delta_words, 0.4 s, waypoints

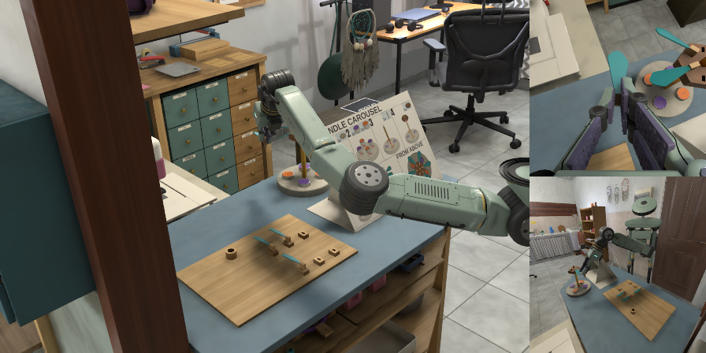R -50 652 1503, -20 80 57, 94 -1 34, 7. Base. Camera 883, -3 46 89, 100 7 0

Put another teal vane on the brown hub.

R right 93 up 35 away 132 tipaway 1 cw 8 tipleft 1 close 7 B500500500
